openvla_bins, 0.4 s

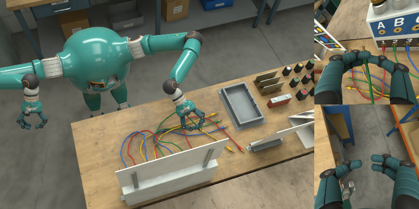R -574 110 1423, -13 89 43, -98 -6 -19, 18, tips 0 -18 129, 12 17 131, -12 17 130. L 188 109 1413, 55 80 24, -84 53 14, 1, tips 0 11 130, 12 0 127, -12 -15 132. Base. Camera 2390, 0 -50 -87

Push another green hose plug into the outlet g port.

128 128 128 128 128 128 38 128 128 128 128 128 128 128 128 128 59 156 117 132 138 146 0 128 128 128 128 128 128 128 128 128 128 128 128
